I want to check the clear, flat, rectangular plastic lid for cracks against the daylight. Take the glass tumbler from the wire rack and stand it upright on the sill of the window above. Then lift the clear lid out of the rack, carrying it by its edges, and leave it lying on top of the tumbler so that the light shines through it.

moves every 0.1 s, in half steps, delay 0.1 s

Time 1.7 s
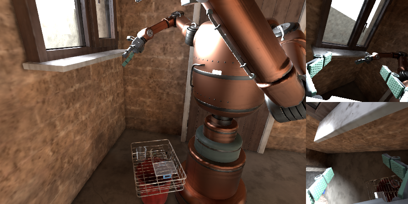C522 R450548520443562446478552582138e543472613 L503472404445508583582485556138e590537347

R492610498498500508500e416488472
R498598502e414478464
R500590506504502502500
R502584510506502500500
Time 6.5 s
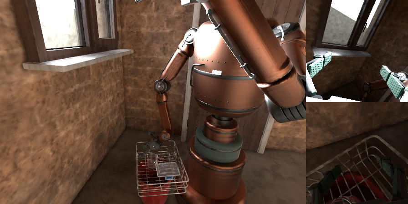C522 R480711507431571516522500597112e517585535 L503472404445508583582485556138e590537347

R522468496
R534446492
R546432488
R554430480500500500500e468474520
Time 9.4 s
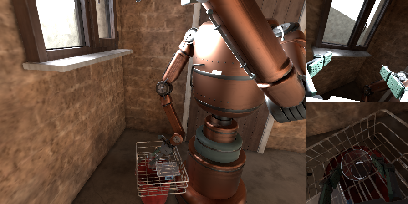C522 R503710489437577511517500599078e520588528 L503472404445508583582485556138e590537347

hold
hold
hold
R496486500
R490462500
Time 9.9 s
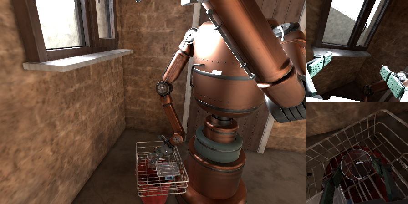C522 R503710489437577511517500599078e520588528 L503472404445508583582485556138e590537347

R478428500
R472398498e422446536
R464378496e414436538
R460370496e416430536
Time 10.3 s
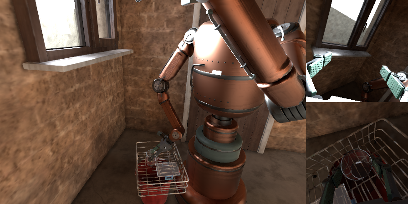C522 R499697489437577510516500599078e508580534 L503472404445508583582485556138e590537347

R454368494500500502500e424430536
R450370492e428428532
R448372490500498502500
R444374488
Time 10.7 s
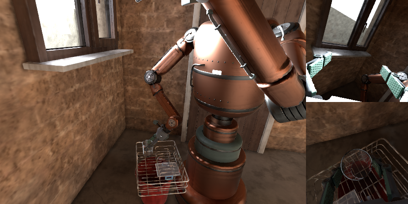C522 R492675488437577510516500599078e495567540 L503472404445508583582485556138e590537347

R440374486500496502500
R436376484502496502500
R434378482500496502500e448414518
R432380480500496502500
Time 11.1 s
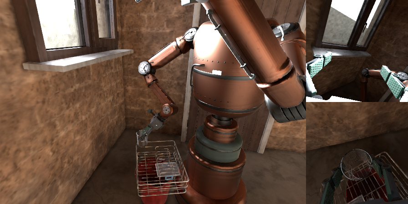C522 R481653485437577509514500599078e485553545 L503472404445508583582485556138e590537347

R430380480500496502500
R430382480500496500500
R430382480502496500500
R430380480500496500500
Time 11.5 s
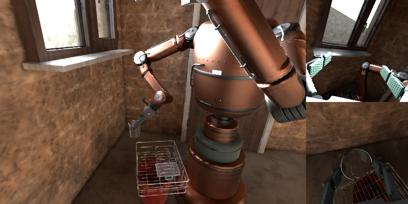C522 R469633482437577507511500599078e478537548 L503472404445508583582485556138e590537347

R432380480500496502500
R434378482500496502500e478408518
R436378482500496502500e482408516
R438374484500496502500e486404518
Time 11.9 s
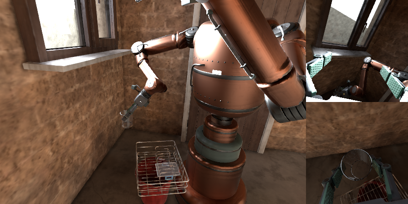C522 R458613479436577505509500600078e474522552 L503472404445508583582485556138e590537347

R442372486500496500500
R448372488500496500500
R452370490
R454368492500498502500
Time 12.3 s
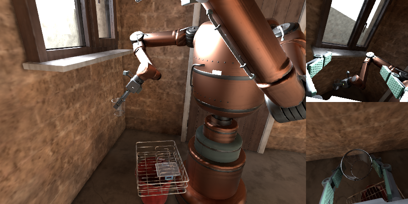C522 R448591476437577504506500600078e474506556 L503472404445508583582485556138e590537347

R458366494
R462364496
R468364498500502502500
R472362500e512426512 Le500498500
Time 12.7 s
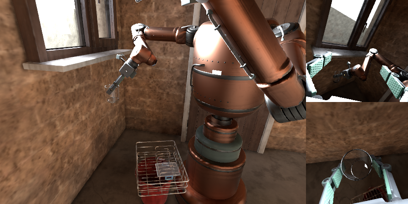C522 R440568475436577503505500600078e475493559 L503472404445508583582485556138e590537347

R478362502500504500500e514428510 Le500498500
R482360504500504500500e516432510
R486360506500504500500e518436510
R490360508500504502500
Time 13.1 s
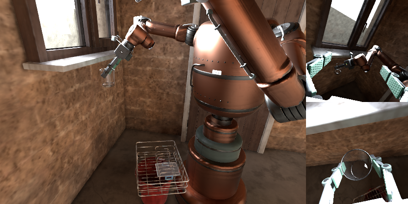C522 R436545475437577505507500600078e478481561 L503472404445508583582485556138e591537347

R490360512500504502500
R486360512500504502500
R470368514500504500500
R446382516500504500500
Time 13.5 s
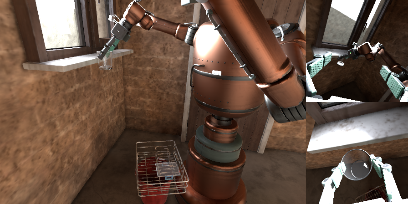C522 R434521477436577506510500600078e481473563 L503472404445508583582485556138e590537346

R418408518
R394440518500502502500e498490490
R386472516e494498486
R390496514
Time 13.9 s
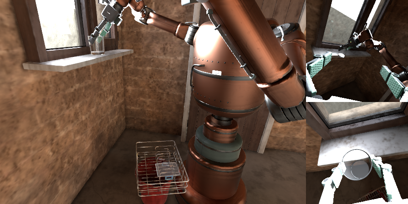C522 R420506480437578507511500599078e481470561 L503472404445508583582485556138e591537347

R404510512
R420514508
R442510506
R470506504
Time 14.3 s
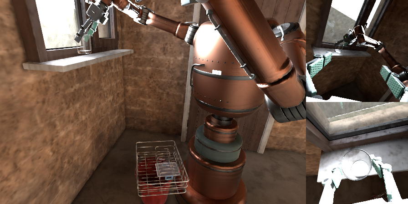C522 R403507482437577507511500599078e479472558 L503472404445508583582485556138e591537347

hold
R500500500
hold
hold
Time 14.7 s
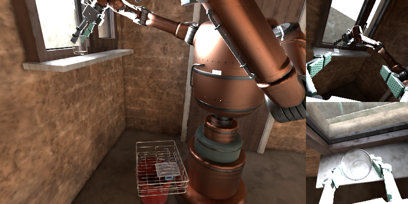C522 R401508482436577507511500599078e479473558 L503472404445508583582485556138e590537347

R500502500
R500506500
R500510500
R500510500
R498512500
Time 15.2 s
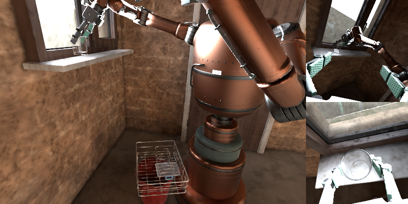C522 R400509482436577507511500599078e479473558 L503472404445508583582485556138e591537347

R498512502
R498512502
R500512502
R500510500
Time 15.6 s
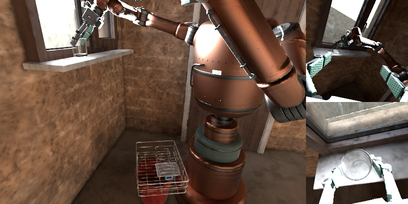C522 R400512482436577507511500599078e479474558 L503472404445508583582485556138e591537347

R502512500
R502512500
R502512500
R502510500
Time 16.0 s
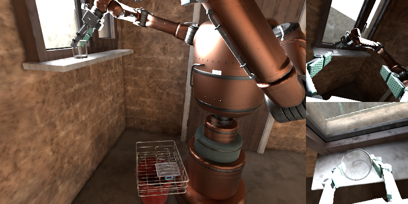C522 R400514482436577507511500599078e478475559 L503472404445508583582485556138e591537347

R502512500
R502512500
R502498500500500500500
hold
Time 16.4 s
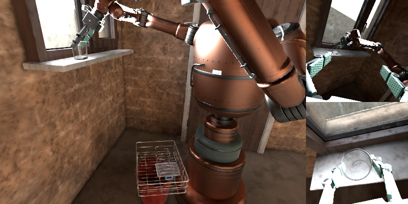C522 R400515482436576507511500599078e478475559 L503472404445508583582485556138e591537347

hold
hold
hold
R500498500
R500500500500500500540
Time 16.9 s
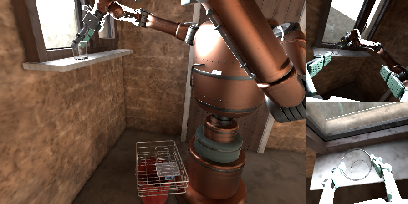C522 R400515482436577507511500599078e478475559 L503472404445508583582485556138e590537347

R500500500500500500540
R500500500500500500540
R500500500500500500540
R500498500500500500540
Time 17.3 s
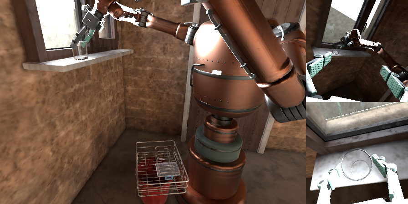C522 R400515482436577507511500599101e478476559 L503472404445508583582485556138e591537347

R502498500500500500537
hold
hold
hold
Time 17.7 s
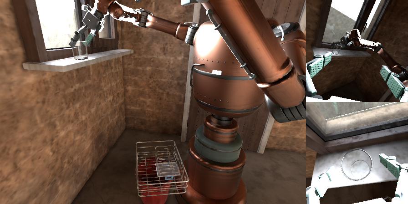C522 R400515482436577507511500599136e478475559 L503472404445508583582485556138e591537347

hold
R502500500
R526496498
R558494494
R596490488
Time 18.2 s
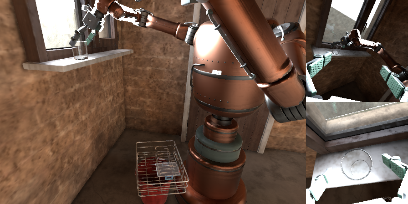C522 R402515482436577507511500599138e479475560 L503472404445508583582485556138e591537347

R620492484
R630510482500500498500
R628534478
R608570478500500496500
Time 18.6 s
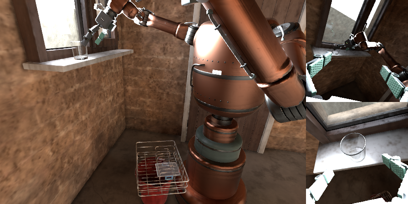C522 R422515479436576507511500599138e480474562 L503472404445508583582485556138e590537347

R584598476500498496500e490520490
R556622478
R536634478500496496500
R524638478500496496500
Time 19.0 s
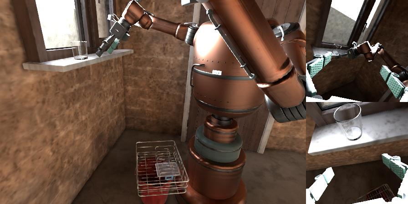C522 R435531475436577506510500599138e478479560 L503472404445508583582485556138e590537346

R520638478500496496500
R520638478500494496500
R520638480500494496500
R518638480e484566476
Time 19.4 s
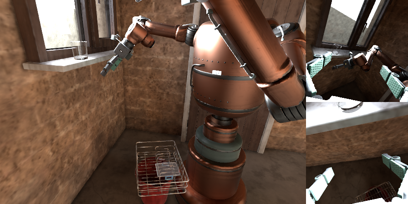C522 R439555471438578505508500600138e474491556 L503472404445508583582485556138e590537346

R518638480498496496500
R520636480498496496500
R524638480500494496500
R528636482500494498500
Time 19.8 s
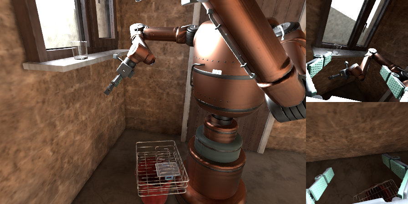C522 R442579468440580503505500600138e472503550 L503472404445508583582485556138e591537347

R532636482500494498500
R540632484
R546632484498496498500e504582466
R552630486498494498500
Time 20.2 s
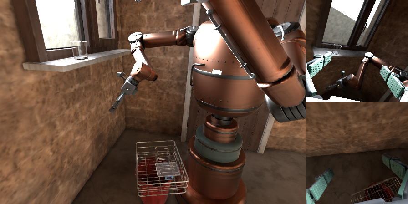C522 R448603465441580502503499600138e472519544 L503472404445508583582485556138e591537347

R556628486
R562624488500494498500
R568620488500494500500
R572618490500494502500
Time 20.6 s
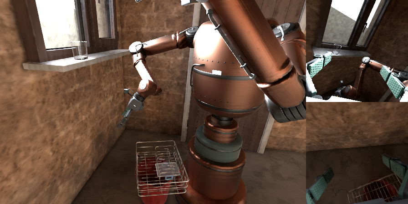C522 R457625462441581500500500600138e475534538 L503472404445508583582485556138e590537346

R578616492498494504500
R582612494498494506500
R588608496498494506500e544588466
R594604496500494506500
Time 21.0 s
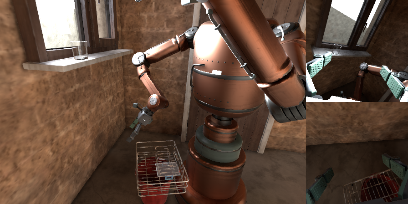C522 R470645461439580498497500600138e482550532 L503472404445508583582485556138e590537346

R598600496500494504500
R602596498500492504500
R604592500498492504500
R606590502498494504500
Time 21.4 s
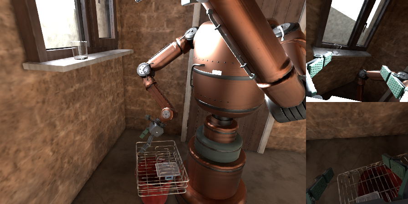C522 R487663461437578496493499600138e492565527 L503472404445508583582485556138e590537346

R604588500498494504500
R598584500500494504500
R590576500500494504500
R578564502500496504500e566548474
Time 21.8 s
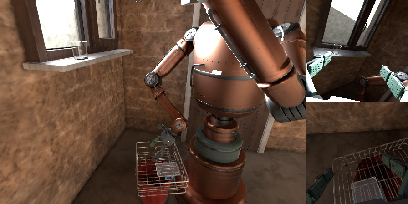C522 R505678461435576493489500599138e506578522 L503472404445508583582485556138e590537346

R564552502
R542534502500498502500
R522518500
hold
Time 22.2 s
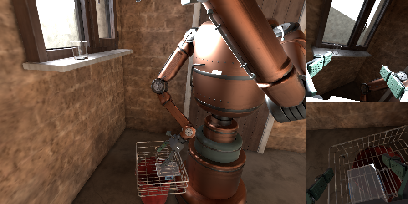C522 R515686461434574492488500599138e514583519 L503472404445508583582485556138e591537347

hold
hold
R496530500
R494560500498498500500
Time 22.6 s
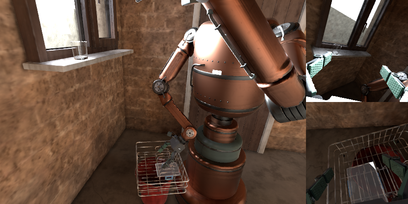C522 R515688461434574492488500599138e514583519 L503472404445508583582485556138e591537347

R492582502
R490580500500496500500
R488572500
R486560498
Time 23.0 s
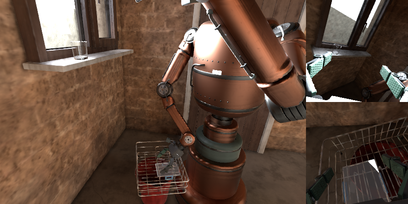C522 R513701461433574491486500599138e523588516 L503472404445508583582485556138e590537347

R486550500
R488538500
R492524500
hold
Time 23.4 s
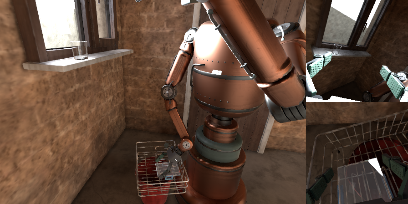C522 R511709461434574491486500599138e528590514 L503472404445508583582485556138e590537347

hold
hold
hold
R500500500500500500474
hold
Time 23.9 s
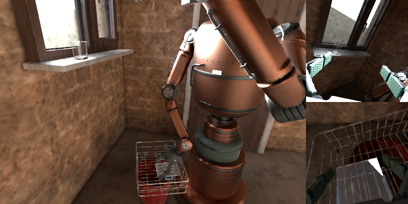C522 R511709461434574491486500599137e529590514 L503472404445508583582485556138e591537347

hold
hold
hold
hold
